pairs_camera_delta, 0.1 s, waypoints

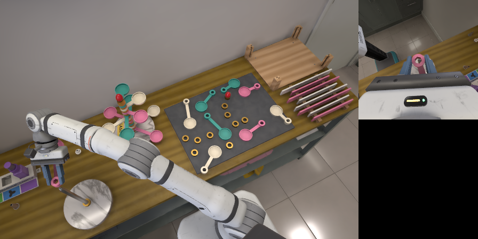R -435 215 878, 7 96 28, -100 7 1, 33. Base. Camera 1193, -5 -48 -87

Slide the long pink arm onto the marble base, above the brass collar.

position x=-5 y=+13 z=+5 rotation rx=-0.2 ry=-0.3 rz=+0.0 grip=-4 | base forward=+0 left=+0 turn_left=+0.0
